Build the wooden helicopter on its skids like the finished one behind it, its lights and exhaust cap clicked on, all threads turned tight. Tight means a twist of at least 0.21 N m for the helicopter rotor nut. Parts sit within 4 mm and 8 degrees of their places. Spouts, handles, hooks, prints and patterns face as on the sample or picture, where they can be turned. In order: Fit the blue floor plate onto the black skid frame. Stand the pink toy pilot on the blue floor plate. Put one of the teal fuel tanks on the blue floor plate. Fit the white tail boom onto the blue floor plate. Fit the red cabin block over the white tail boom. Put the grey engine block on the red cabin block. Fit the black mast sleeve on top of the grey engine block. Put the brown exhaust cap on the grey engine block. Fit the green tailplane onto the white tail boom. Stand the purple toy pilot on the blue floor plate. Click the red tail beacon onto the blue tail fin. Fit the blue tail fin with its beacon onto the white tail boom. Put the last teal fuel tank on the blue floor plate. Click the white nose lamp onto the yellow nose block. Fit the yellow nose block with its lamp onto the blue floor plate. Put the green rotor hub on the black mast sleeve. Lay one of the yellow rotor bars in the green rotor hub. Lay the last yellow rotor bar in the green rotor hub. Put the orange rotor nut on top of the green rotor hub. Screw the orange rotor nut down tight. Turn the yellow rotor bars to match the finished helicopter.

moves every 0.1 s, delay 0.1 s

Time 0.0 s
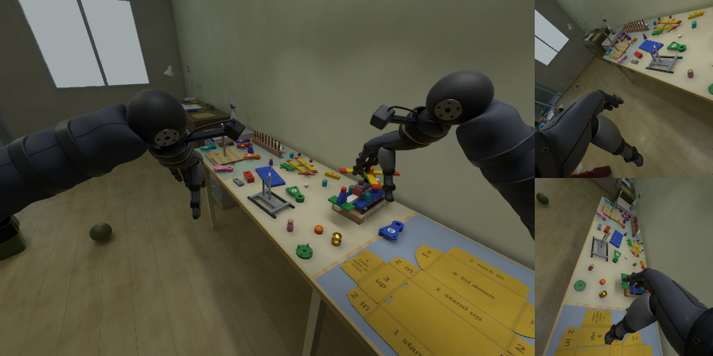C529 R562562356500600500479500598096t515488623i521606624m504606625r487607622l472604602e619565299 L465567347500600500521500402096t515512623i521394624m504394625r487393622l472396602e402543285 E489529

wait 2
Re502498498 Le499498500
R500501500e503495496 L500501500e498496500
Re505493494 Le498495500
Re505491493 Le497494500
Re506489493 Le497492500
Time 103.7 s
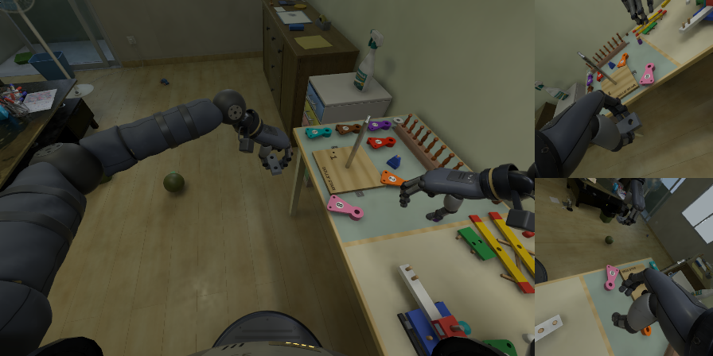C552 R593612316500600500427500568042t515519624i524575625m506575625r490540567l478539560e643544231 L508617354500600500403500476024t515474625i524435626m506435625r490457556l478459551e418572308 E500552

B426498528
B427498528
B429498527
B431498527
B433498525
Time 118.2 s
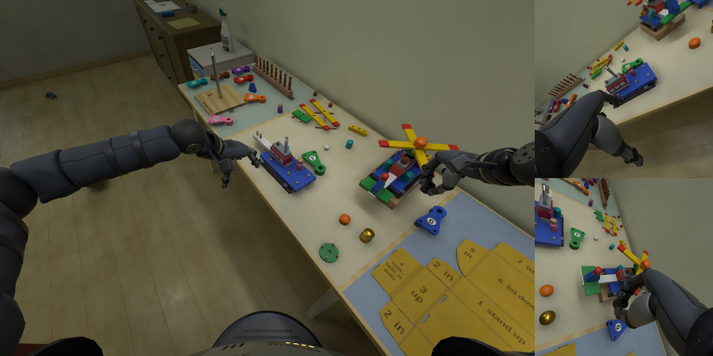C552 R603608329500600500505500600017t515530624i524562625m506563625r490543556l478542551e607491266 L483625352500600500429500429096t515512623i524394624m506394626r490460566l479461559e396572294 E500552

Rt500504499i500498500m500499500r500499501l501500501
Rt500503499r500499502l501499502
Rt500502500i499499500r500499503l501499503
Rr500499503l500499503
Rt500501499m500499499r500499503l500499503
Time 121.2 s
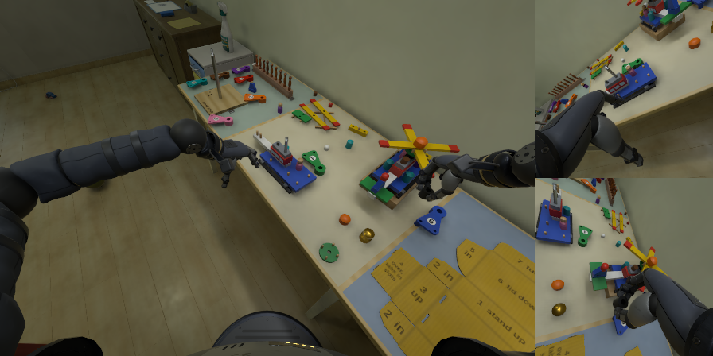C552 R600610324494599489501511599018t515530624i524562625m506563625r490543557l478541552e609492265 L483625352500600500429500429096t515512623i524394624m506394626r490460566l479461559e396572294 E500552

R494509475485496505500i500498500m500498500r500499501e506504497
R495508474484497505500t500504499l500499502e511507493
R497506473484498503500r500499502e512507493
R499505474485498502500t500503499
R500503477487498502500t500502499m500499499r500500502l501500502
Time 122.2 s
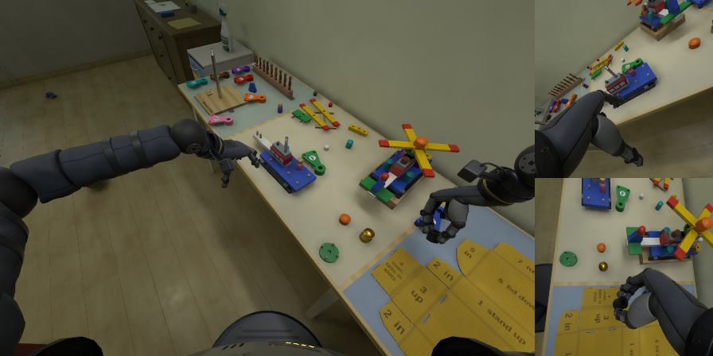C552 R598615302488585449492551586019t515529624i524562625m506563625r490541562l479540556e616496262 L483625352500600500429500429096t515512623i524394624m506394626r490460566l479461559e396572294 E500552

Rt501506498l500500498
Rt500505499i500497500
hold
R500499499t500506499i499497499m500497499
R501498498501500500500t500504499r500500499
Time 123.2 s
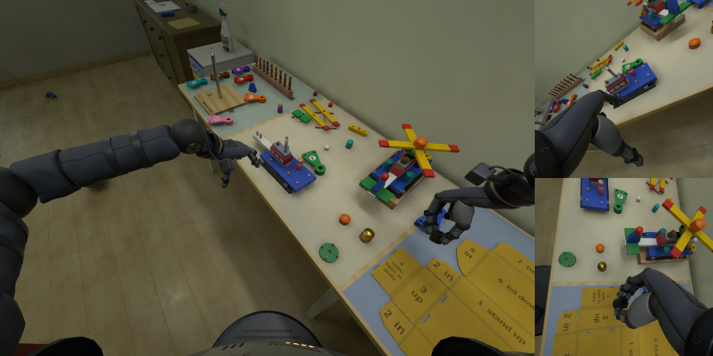C552 R599614301488587452493547588018t515529624i524562625m506563625r490541560l479540554e618496256 L483625352500600500429500429096t515512623i524394624m506394626r490460566l479461559e396572294 E500551

R499499497505500499500e511507482
R498501498505499499500t500502500m501499500r500500502l501500501e513510483
R497502500504498498500t500502500l501499502e516515483
R495502501505497498500t500502500i499499499e519522481
R493502503505497499500m500499499r500499501e524532477
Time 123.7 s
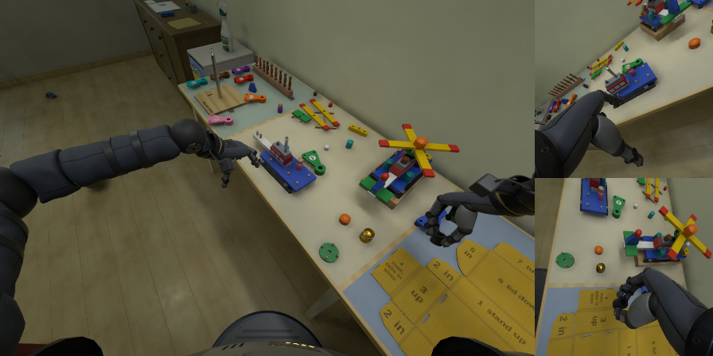C552 R598614300491591460492540591019t515528624i524562626m507563626r490541562l479540556e625502247 L483625352500600500429500429096t515512623i524394624m506394626r490460566l479461559e396572294 E500552

R492503505505497499500r500499501l500500501e527543477
R491504508506496499500t500502500i500499500e526550480
R489503511506495499500t500504499r500500501e523554486
R486502513506495499500t500506499i500498500m500498500r500500499l500500499e518556493
R484502516506495498500t500504499e514556500
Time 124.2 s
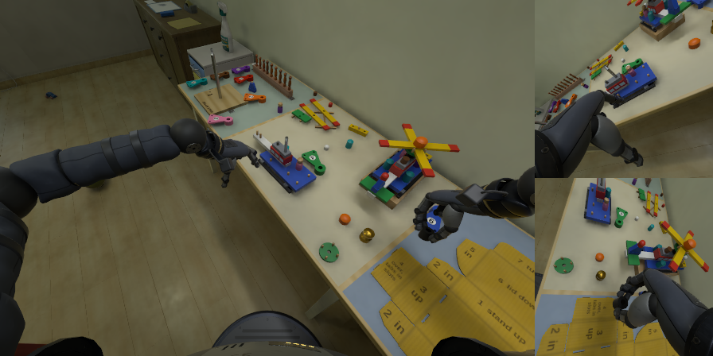C552 R593615304495595469487530594019t515528625i524562626m507563625r490540564l478539558e639525236 L483625352500600500429500429096t515512623i524394624m506394626r490460566l479461559e396572295 E500552

R482500520506494499500r500501498e510554507
R479497524506493499500t501502499m500498499r500501499e505550516
R476495527507494499500r500500501e502546524
R474492530507494499500m500499499e498542529 L500500500
R473486532508494500500t500502500l501500501e492535535
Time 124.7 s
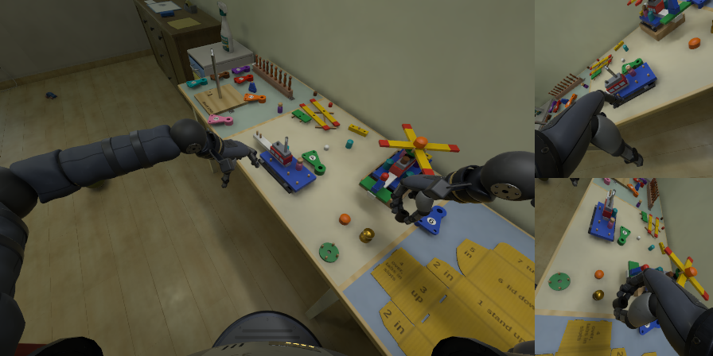C552 R583615315499598480477519595019t515529624i524562626m507563625r490541562l478539557e643553242 L483625352500600500429500429096t515512623i524394624m506394626r490460566l479461559e396572294 E500552

R472482532507495500500t500504499e491527537
R473480530506496500500t500506499m500498499r500500499l501501500e488522538
R474477528506497500500l500501498e487517536
R476477524506498500500t500505499r500501498e487510533
R478478521505499500500t500504499e488505530
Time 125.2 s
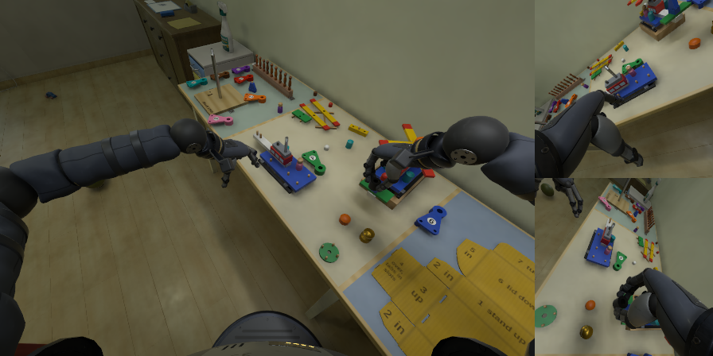C552 R568605332500600492468507595018t515529624i524562626m507563625r490541563l479540557e637568262 L483625352500600500429500429096t515512623i524394624m506394626r490460566l479461559e396572294 E500552

R482480517504499500500t500503500
R485483513503499500500
R489487510502500501500t500502500m499499500l500500501
R492490507502500501500r500499501
R496495503m500499500
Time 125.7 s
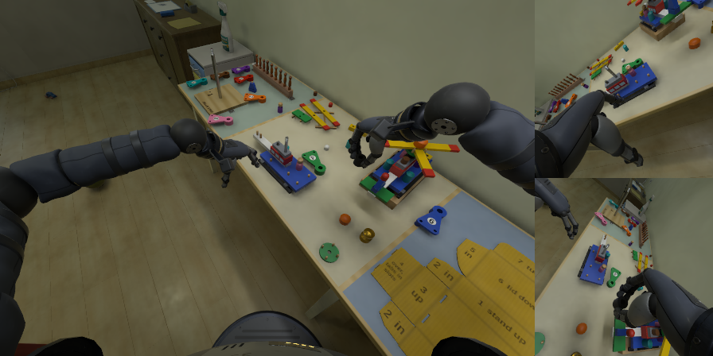C552 R559595342500600499467501594019t515529625i524562626m506563625r490541561l478540556e630570276 L483625352500600500429500429096t515512623i524394624m506394626r490460566l479461559e396572294 E500552

Ri500499500r500499502l501499501
R500500500t500502500
Rl501499501
Rt500501499r500500501l500500501
hold
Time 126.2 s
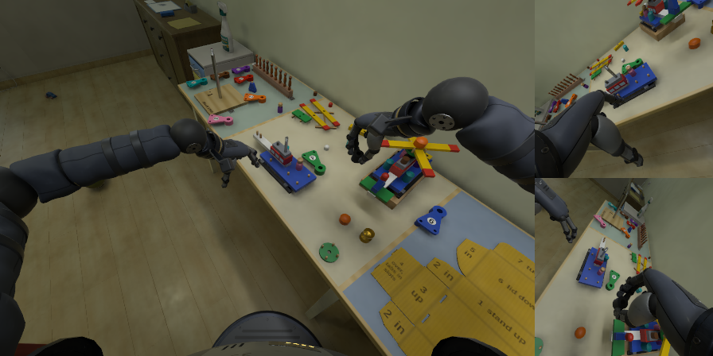C552 R558594342500600500467500594019t515528625i524562626m507563625r490540563l479539557e630570276 L483625352500600500429500429096t515512623i524394624m506394626r490460566l479461559e396572294 E500552

hold
hold
Rt500503500
Rt501504499i500498499
Rr500500499l500500499
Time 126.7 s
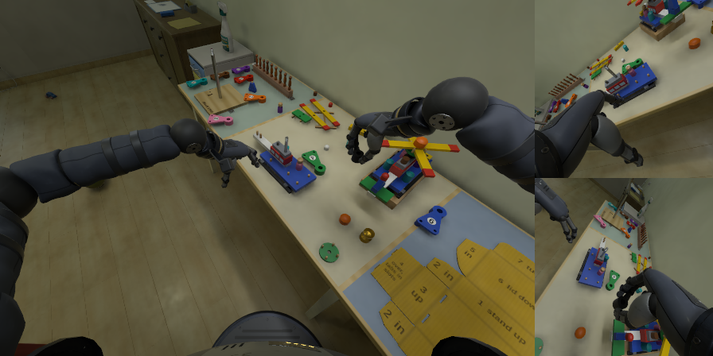C552 R558594342500600500467500594020t515528624i524562626m507563625r490540564l479539558e630570276 L483625352500600500429500429096t515512623i524394624m506394626r490460566l479461559e396572294 E500552

hold
hold
Rt500506499m500498499r500501499l501500499
Rt500507499i499497499m500497499r500501498l501501498
Rr500500497
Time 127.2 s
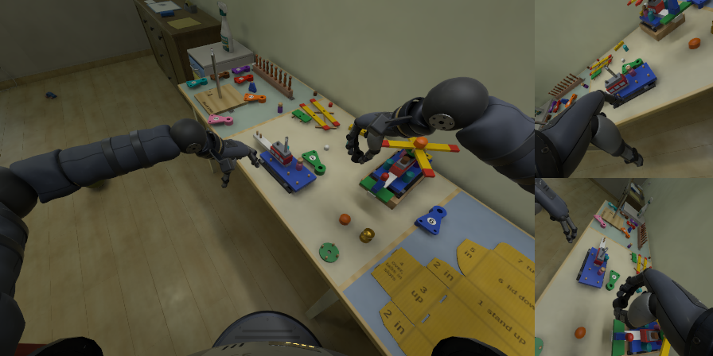C552 R558594342500600500467500594018t515529624i524562626m507563625r490541563l479539557e630570276 L483625352500600500429500429096t515512623i524394624m506394626r490460566l479461559e396572294 E500552

Rt500505499r500500497l500501498
Rt501504499i499498499m500498499r499501498
hold
Rt501503500i500498500r500500501
Rt500505499l500500501
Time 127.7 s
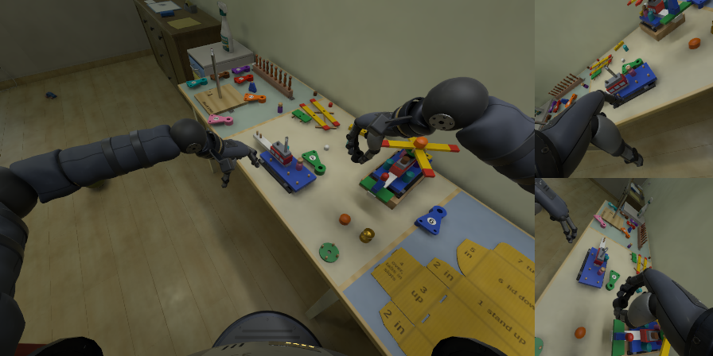C552 R558594342500600500467500594018t516529624i524562625m507563625r490541560l479541554e630570276 L483625352500600500429500429096t515512623i524394624m506394626r490460566l479461559e396572294 E500552

hold
Rt500504499
Rt500503499
Rm500499500l501499500
Rt500502499i499499499r500500501l501499501
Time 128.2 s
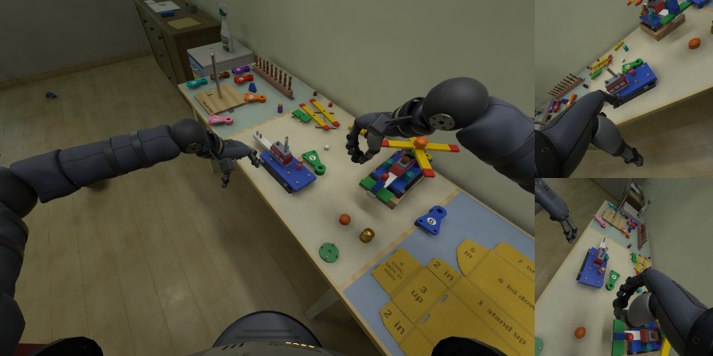C552 R558594342500600500467500594019t515529624i524562626m507563625r490541561l478541555e630570276 L483625352500600500429500429096t515512623i524394624m506394626r490460566l479461559e396572294 E500552

Rt500502500r500500502
Rl500500502
Rt500505499i500498500m499498499l500500501
Rr500500499l500500499
hold
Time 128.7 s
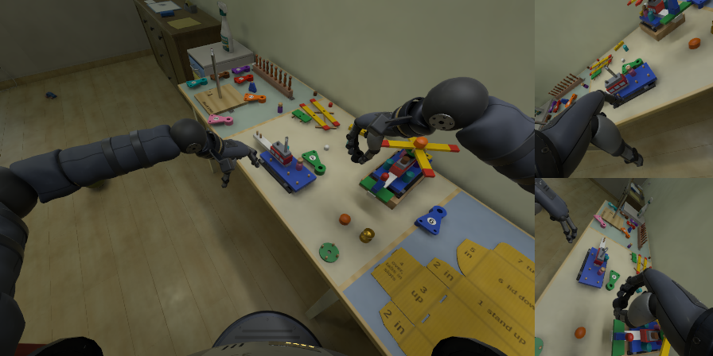C552 R558594342500600500467500594019t515529625i524562625m506563625r490541563l479540557e630570276 L483625352500600500429500429096t515512623i524394624m506394626r490460566l479461559e396572294 E500552

R496501504500499500500t500503499
R490503510500498500500t500502500m500499500
R482506519500496499500r500500501l500500501
R474509526500494499500t500502500e478507528
R468511532500493500500
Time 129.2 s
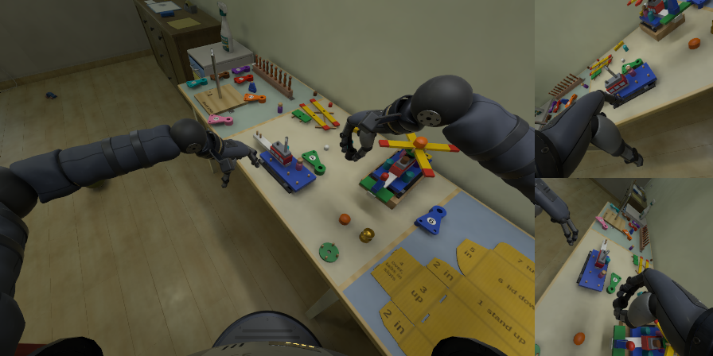C552 R552596348500600500463500593019t515529625i524562626m506563625r490541562l478540556e623573285 L483625352500600500429500429096t515512623i524394624m506394626r490460566l479461559e396572295 E500552

R466511535500493500500r500500501l501500501
R465512536500492500500t500501500
R465512536501492500500r500500501
R465512536501492500500l500500501
R465511536501492500500r500500501
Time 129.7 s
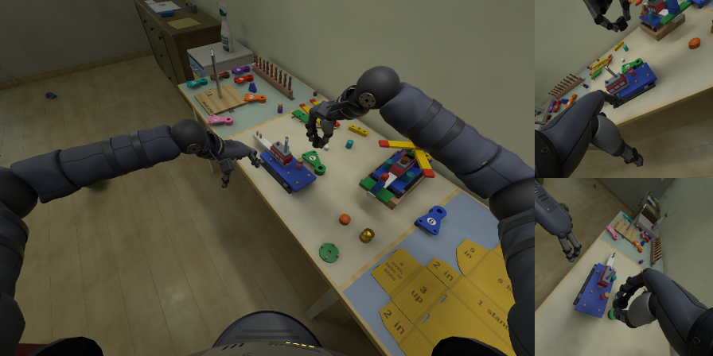C552 R533603367501600499450501586019t515528625i524562626m506563625r491541563l479540557e604577301 L483625351500600500429500429096t515512623i524394624m506394626r490460566l479461559e396572294 E500552

R468510533501493500500t500502499m501500500
R472510529501494500500
R480510520501496500500
R489510511501498500500i500499500
R496507505
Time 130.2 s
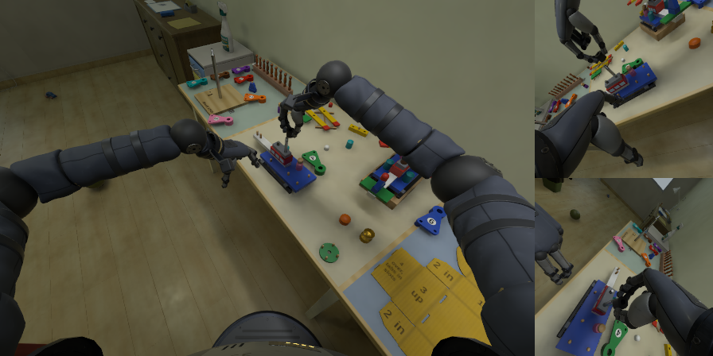C552 R519608381501600499441501580019t515528624i524562626m507563625r491541564l479540558e590577308 L483625351500600500429500429096t515512623i524394624m506394626r490460566l479461559e396572294 E500552

hold
R500501500
hold
hold
R500500500500499500500
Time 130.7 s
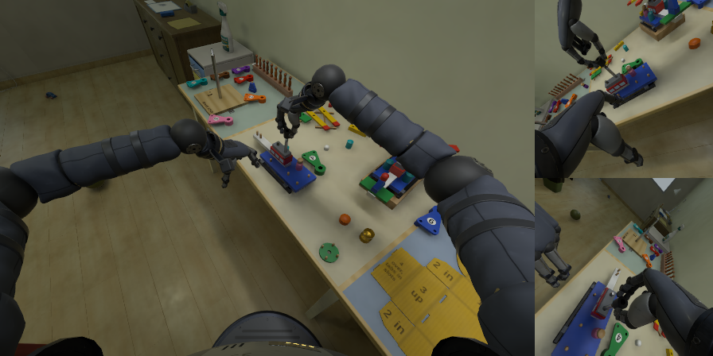C552 R518610382501600500440501580020t515528624i524562626m507563625r491541564l479540558e588578309 L483625352500600500429500429096t515512623i524394624m506394626r490460566l479461559e396572294 E500552

hold
hold
hold
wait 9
R501500500500500503500
R501502501501500506500
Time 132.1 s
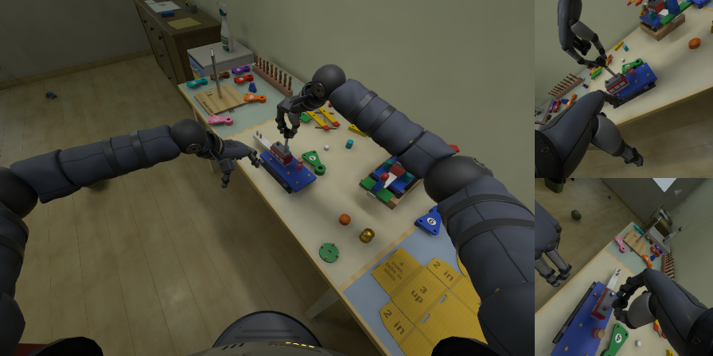C552 R518610383500600500439500580020t515528624i524562626m507563625r491541564l479540558e589578308 L483625352500600500429500429096t515512623i524394624m506394626r490460566l479461559e396572294 E500552

R501505501
R501506500
R500508500
R499508500
hold
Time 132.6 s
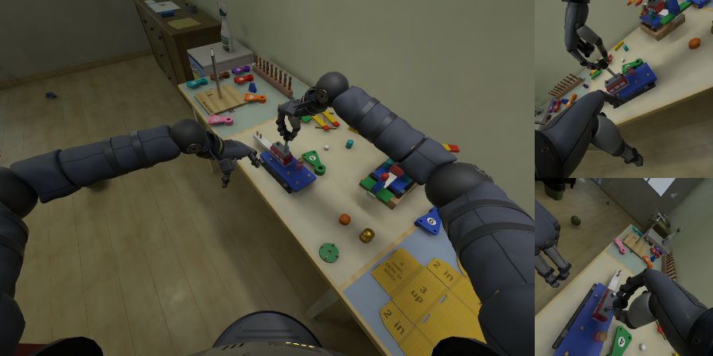C552 R518614383496600501439497580020t515528624i524562626m507563625r491541564l479540558e589581307 L483625352500600500429500429096t515512623i524394624m506394626r490460566l479461559e396572294 E500552

hold
hold
hold
R500500500
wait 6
R500507500500500501500
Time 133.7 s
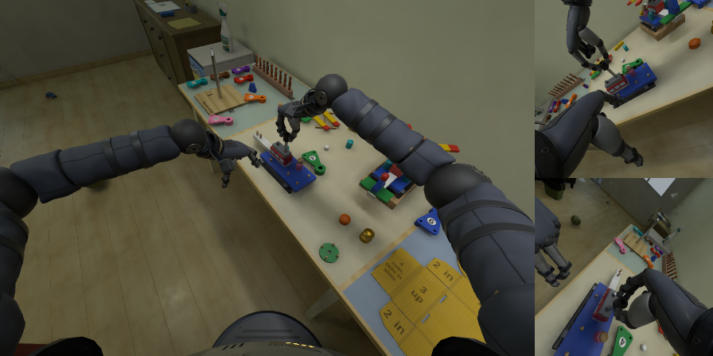C552 R518614383496600501439497580020t515528624i524562626m507563625r491541564l479540558e589581307 L483625352500600500429500429096t515512623i524394624m506394626r490460566l479461559e396572294 E500552

R501516500e502504498
R501524500499500501500
R500526500
R499523500499500501500
R500516500
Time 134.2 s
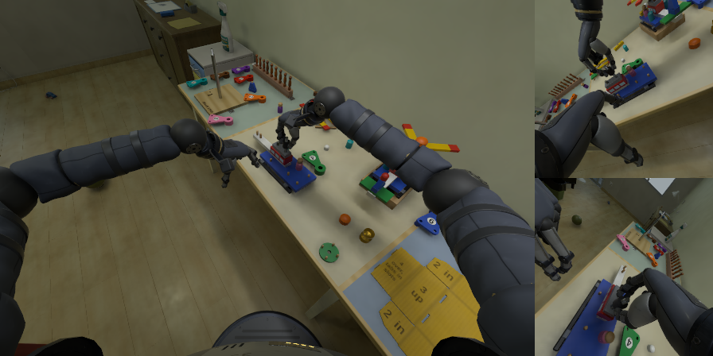C552 R518623383495600500439497580020t515528624i524562626m507563625r491541564l479540558e589584306 L483625352500600500429500429096t515512623i524394624m506394626r490460566l479461559e396572294 E500552

R500508500
R500502500
hold
hold
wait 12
L497500494
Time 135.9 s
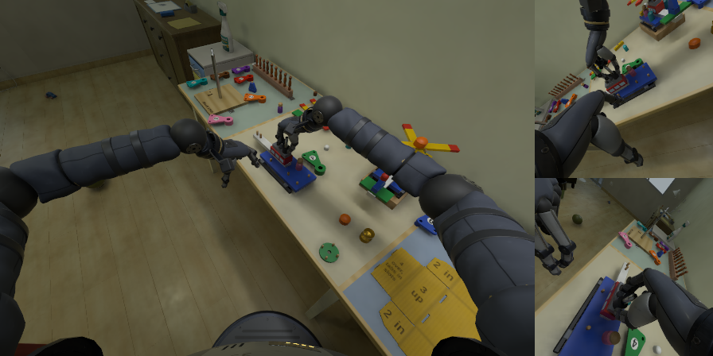C552 R518627383494600499440497580020t515528624i524562626m507563625r491541564l479540558e589586305 L483625352500600500429500429096t515512623i524394624m506394626r490460566l479461559e396572294 E500552

Rt500501500i500499500 L493500487
Rt500499500i500501500m500501500 L489499478
Rt500498500i500502500m500503500 L486499471
Rt500496500i500504500m500504500 L484500468e478495479
Rt500495500i500506500m500505500 L484500470
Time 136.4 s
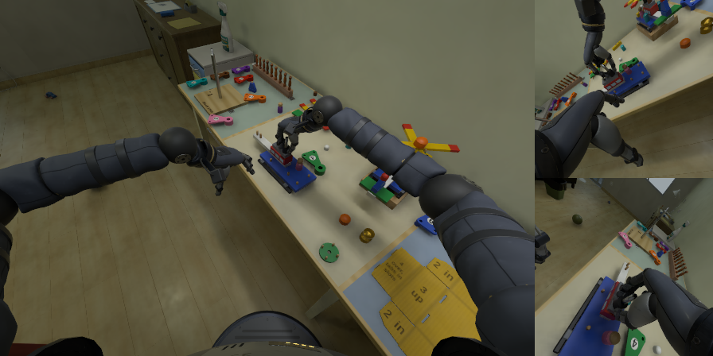C552 R518627383494600499440497580022t515527624i524563626m507564625r491541564l479540558e589586305 L478625343500600500429500429096t515512623i524394624m506394626r490460566l479461559e390572289 E500552

Ri500508500m500506500r500500501l500500501 L488500477500500499500
R500499500m500504500 L493500484
R500492500i500503499r500500502 L496500492
R500482500
R502470499
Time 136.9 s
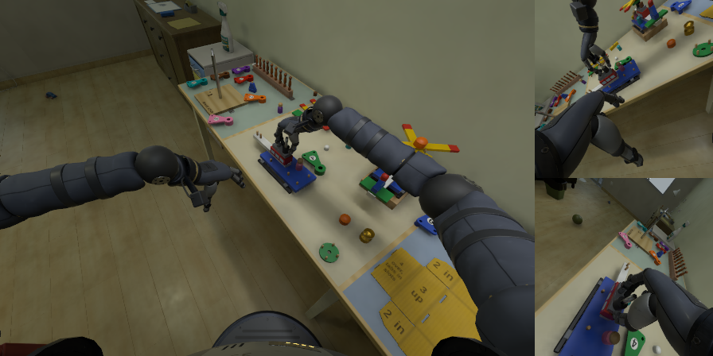C552 R518626383494600499440497580034t515522624i524571626m507571625r491541565l479539559e589586305 L473625332501600500429501429096t515512623i524394624m506394626r490460566l479461559e383570280 E500552

R505463495t500499500i499501500m500501500
R514466486 L500499499
R522474477i500501500
R528487471
R529499470
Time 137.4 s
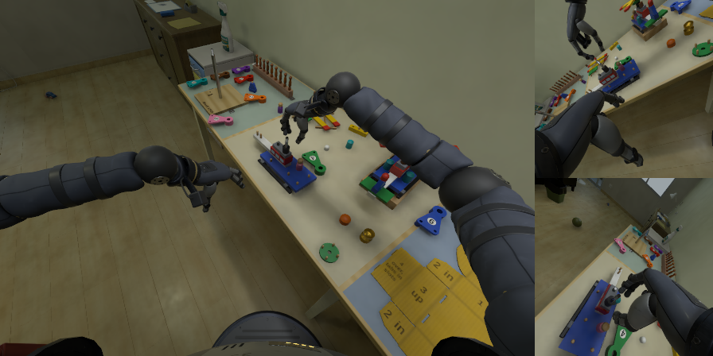C552 R523610377494600500440497580035t514522624i523572625m507572626r491541566l479540559e597580304 L473625331501600500429501429096t515512623i524394624m506394626r490460566l479461559e383570280 E500552

R524504476
R516503484
R508502492
hold
R500500500
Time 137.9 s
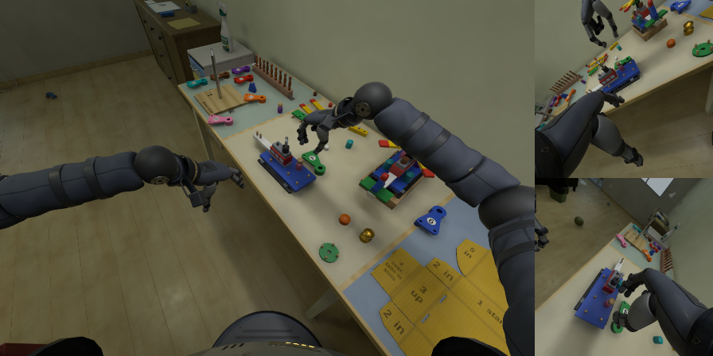C552 R534610367494600500440497580036t514522624i524572625m507572626r491541566l479540559e609582295 L473625332501600500429501429096t515512623i524394624m506394626r490460566l479461559e382570280 E500552

hold
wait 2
B500500501
B500500506
B500500516
B500500528
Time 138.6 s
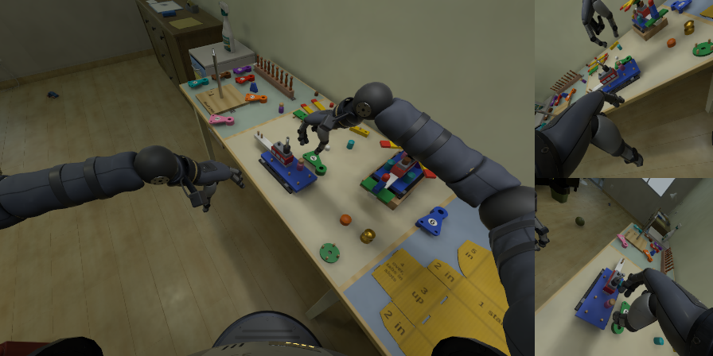C552 R534610367494600499440497580036t514522624i524572625m507572626r491541566l479540559e609581295 L473625331501600500429500429096t515512623i524394624m506394626r490460566l479461559e382570280 E500552

R498500500 L498500500 B500500539
B500500548
B500500556
B500500564
R499499499 L499500499 B500500570
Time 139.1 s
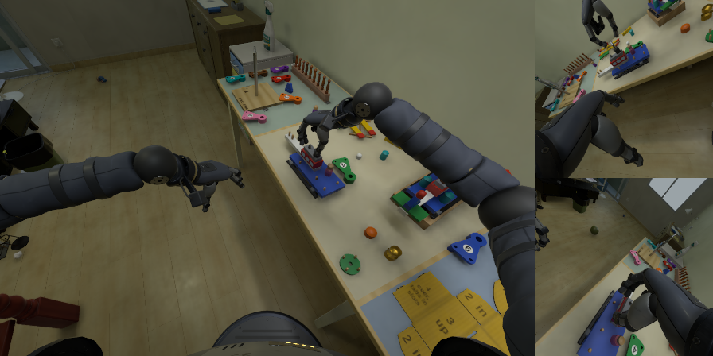C552 R534610367494600499440497580036t514522624i524572625m507572626r491541566l479540559e611581293 L473625332501600500429501429096t515512623i524394624m506394626r490460566l479461559e384570283 E500552

B500500574
L499500499500499500500 B500500577
R499500500 B500500579
R500500500 B500500579
B500500577
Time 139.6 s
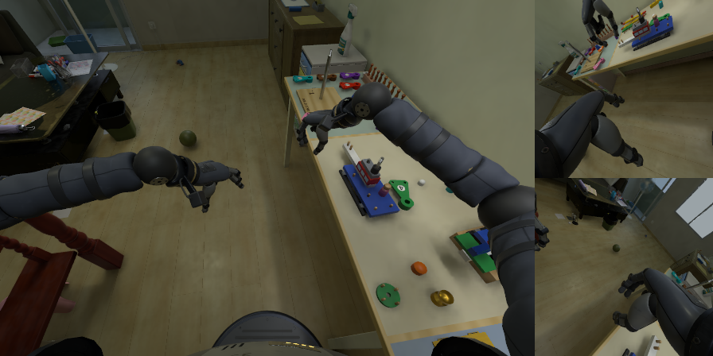C552 R534610367494600499440497580036t514522624i524572625m507572626r491541566l479540559e611581292 L472625331501600500430500429096t515512623i524394624m506394626r490460566l479461559e384570283 E500552

B500500575
B500500570
L501500500 B500500564
B500500556
B500500548
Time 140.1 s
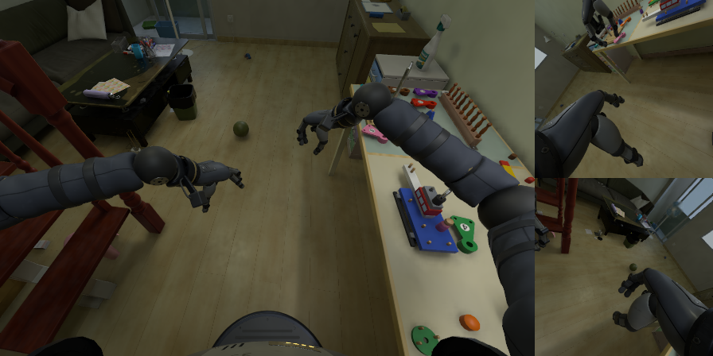C552 R534610367494600499440497580036t514522624i524572625m507572626r491541566l479540559e611581293 L473625331501600500430501429096t515512623i524394624m506394626r490460566l479461559e384570283 E500552

R501500500 B500500539
R502500500 B500500529
L501500500 B500500518
R502500499 L502500500500501500500
B503500499
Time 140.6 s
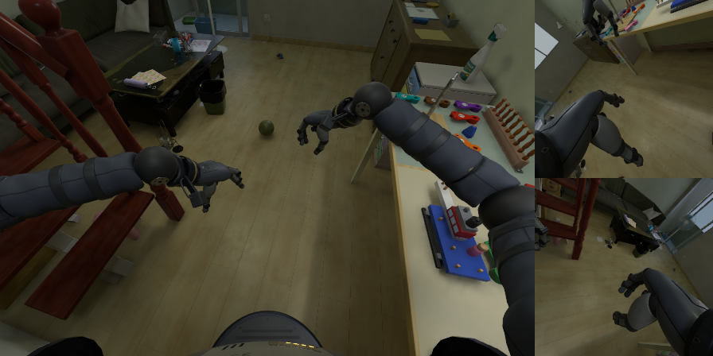C552 R534610367494600499440497580036t514522624i524572625m507572626r491541566l479540559e609581295 L473625331501600500430501429096t515512623i524394624m506394626r490460566l479461559e383570280 E500552

B507500495
B512500492
B517500490
B523500487
B528500485
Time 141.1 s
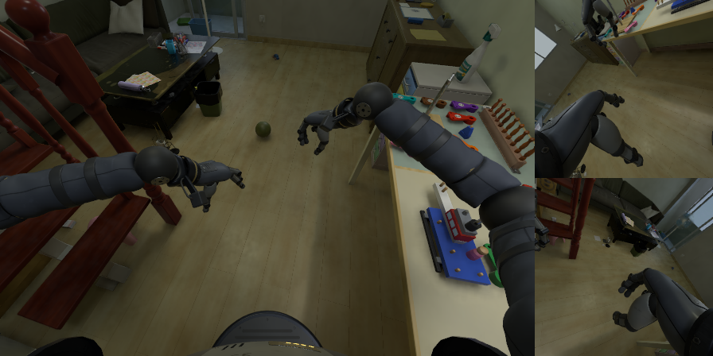C552 R534610367494600500440497580036t514522624i524572625m507572626r491541566l479540559e609582295 L473625332501600500429501429096t515512623i524394624m506394626r490460566l479461559e383570281 E500552

B532499482
L500500501 B536499479
R501500501 L501500501 B541499478
B545499477
B549499474
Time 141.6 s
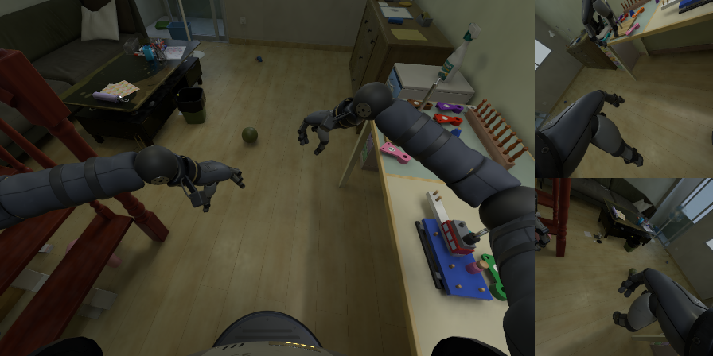C552 R534610367494600500440497580036t514522624i524572625m507572626r491541566l479540559e609581295 L473625332501600500429501429096t515512623i524394624m506394626r490460566l479461559e383570281 E500552

B553499471
R501501500 B557498469
B560498467
B562498467
B565498466
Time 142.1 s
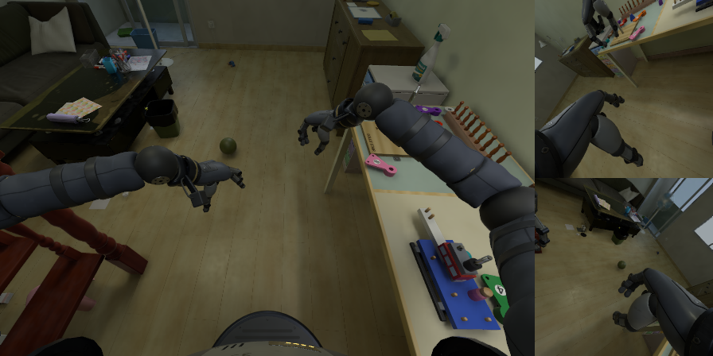C552 R535610367494600499440497580036t514522624i524572625m507572626r491541566l479540559e609582295 L473625332501600500429501429096t515512623i524394624m506394626r490460566l479461559e383570280 E500552

B568498463
B570497462
B571497461
B572497462
B573497462
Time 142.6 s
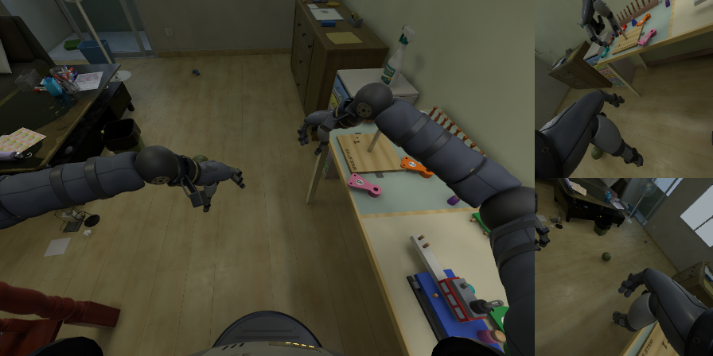C552 R535610366494600499440497580036t514522624i524572625m507572626r491541566l479540559e609582292 L473625332501600500429501429096t515512623i524394624m506394626r490460566l479461559e382570275 E500552

B574497460
B575497461
R501500500 B575497461
B574497460
B573497460
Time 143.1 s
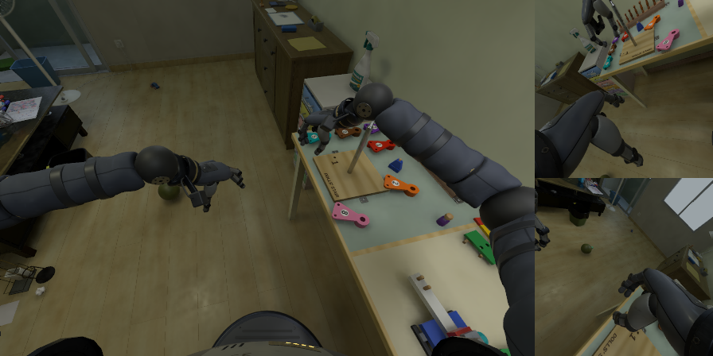C552 R535610366494600499440497580036t514522624i524572625m507572626r491541566l479540559e609581292 L473625332501600500429501429096t515512623i524394624m506394626r490460566l479461559e382570274 E500552

B572497462
B571497463
B569497464
B567497465
B564498466
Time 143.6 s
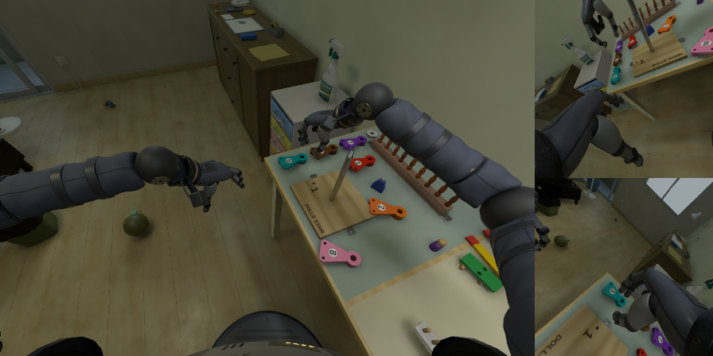C552 R535610366494600499440497580036t514522624i524572625m507572626r491541566l479540559e610581295 L473625331501600500429501429096t515512623i524394624m506394626r490460566l479461559e383570280 E500552

B561498468
B558498469
B555498470
B552498473
B548498475
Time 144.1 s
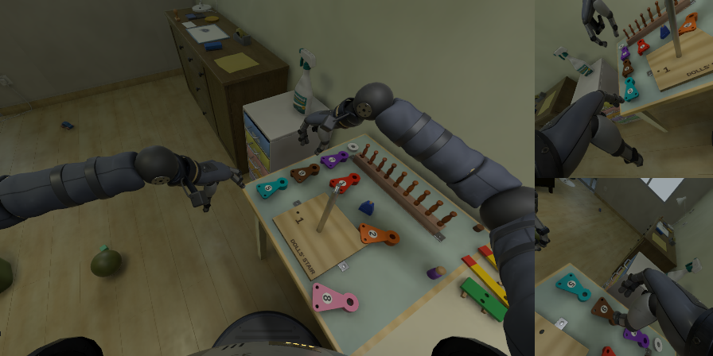C552 R535610366494600499440497580036t514522624i524572625m507572626r491541566l479540559e609581293 L473625331501600500429501429096t515512623i524394624m506394626r490460566l479461559e382570276 E500552

B544499478
B539499481
R499499499 B535499482
L499499499 B530499484
B526499489
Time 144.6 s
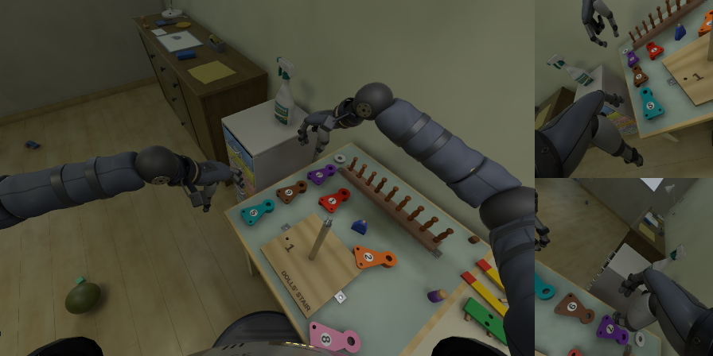C552 R534610366494600499440497580036t514522624i524572625m507572626r491541566l479540559e609581295 L473625331501600500429500429096t515512623i524394624m506394626r490460566l479461559e383570280 E500551

B521499492
R499499499 B516500494
B510500496
L500499498 B505500497
B501500495
